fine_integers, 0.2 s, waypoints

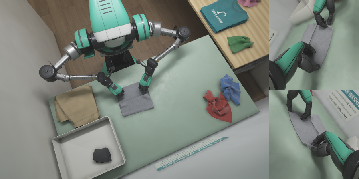R 428 -67 16, 6 6 -100, 77 63 9, 2, tips 16 44 122, 21 61 125, 4 60 125, -13 55 121, -27 57 109. L 424 118 17, 2 -2 -100, -74 68 -3, 46, tips 14 -16 124, 21 -77 125, 4 -78 125, -13 -77 122, -27 -79 109. Base. Camera 791 -33 1206, -28 6 -96, 29 96 -2
42756,-6732,1569,13278,28095,1304,176,1609,4369,12180,2054,6066,12540,388,6025,12477,-1281,5481,12138,-2746,5669,10918,42406,11774,1686,-12609,28690,-411,4640,1408,-1616,12402,2059,-7749,12503,386,-7763,12520,-1274,-7724,12153,-2743,-7900,10936,0,0,0

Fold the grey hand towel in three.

42823,-6799,1311,13307,28108,1232,0,1924,6979,10773,1987,4121,11769,441,5081,12074,-1265,5522,12190,-2741,5664,10919,42518,11746,1352,-12617,28701,-412,4111,1508,-2116,12402,2059,-7549,12503,387,-7629,12522,-1274,-7224,12153,-2743,-7500,10936,0,-14,-1
